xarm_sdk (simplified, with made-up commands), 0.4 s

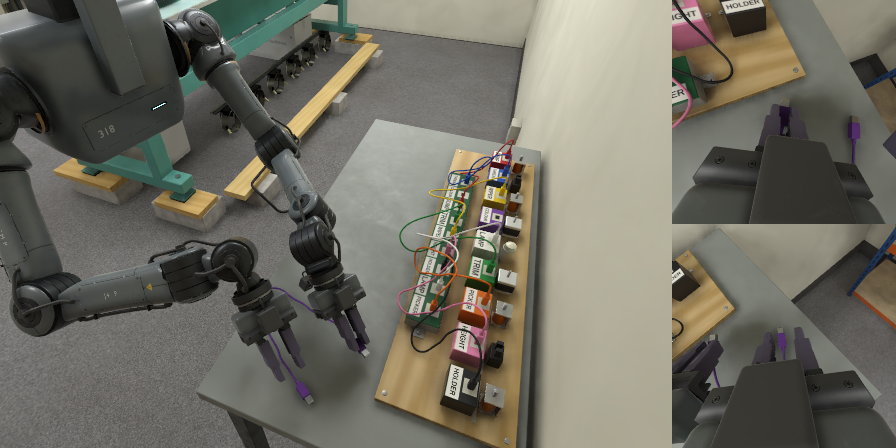R 655 -193 86, 66 -24 -71, -34 -94 0, 30. L 718 -64 46, 67 -24 -70, -34 -94 0, 15. Base. Camera 900 -409 734, -40 60 -69, 83 56 0
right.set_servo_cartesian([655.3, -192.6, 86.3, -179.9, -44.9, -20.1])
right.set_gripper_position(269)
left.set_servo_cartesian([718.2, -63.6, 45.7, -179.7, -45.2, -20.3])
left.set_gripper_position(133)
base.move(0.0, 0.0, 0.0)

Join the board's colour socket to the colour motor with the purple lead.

right.set_servo_cartesian([671.7, -185.7, 76.5, -179.9, -44.8, -20.0])
left.set_servo_cartesian([720.7, -54.7, 46.7, -179.7, -45.1, -20.3])
left.set_gripper_position(0)
base.move(0.0, 0.1, 0.0)
